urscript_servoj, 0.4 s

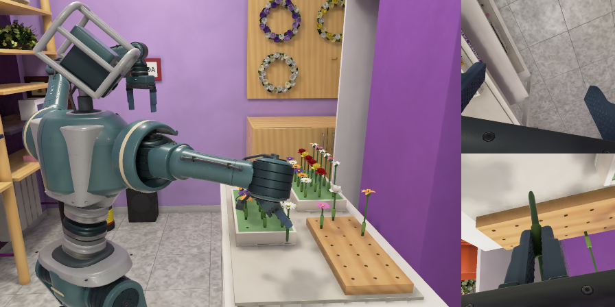R joints 92 88 -112 132 38 -84 106, 369 -453 156, 36 -51 -78, 81 58 -1, 10. L joints 140 39 -104 100 131 -102 60, 373 164 465, 0 0 -100, 0 100 0, 110. Torso joints 492. Base. Camera -521 -838 639, 80 54 -26, 55 -83 0
servoj([1.6109, 1.5425, -1.9630, 2.3004, 0.6706, -1.4720, 1.8566]) # right
rq_move(233) # right
servoj([2.4470, 0.6806, -1.8201, 1.7428, 2.2848, -1.7764, 1.0514]) # left
rq_move(0) # left
set_torso([0.492])
set_base([0.000, 0.000, 0.0000])

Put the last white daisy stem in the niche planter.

servoj([1.6589, 1.1825, -2.0161, 2.3180, 0.7839, -1.6554, 2.1645]) # right
rq_move(255) # right
servoj([2.4457, 0.6812, -1.8183, 1.7429, 2.2844, -1.7770, 1.0521]) # left
set_base([0.000, 0.000, -0.0002])
